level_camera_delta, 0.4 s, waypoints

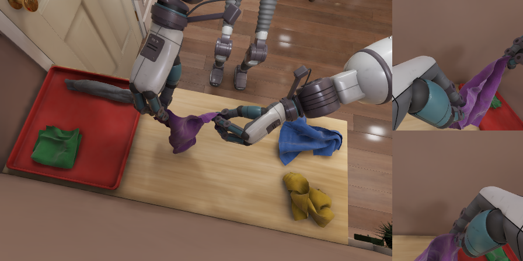R -57 445 187, 4 97 -25, -60 -17 -78, 0, tips 19 62 149, 31 70 156, 5 63 154. L 80 562 206, -83 45 34, 38 -1 93, 0, tips 20 -50 153, 30 -63 155, 5 -60 153. Base. Camera 765, 3 96 29, 100 -3 0

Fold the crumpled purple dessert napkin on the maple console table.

R494505505503481503500t506521489i497473488m502490494 L509484506493507485500t506465484i498526488m501509495 B500500500
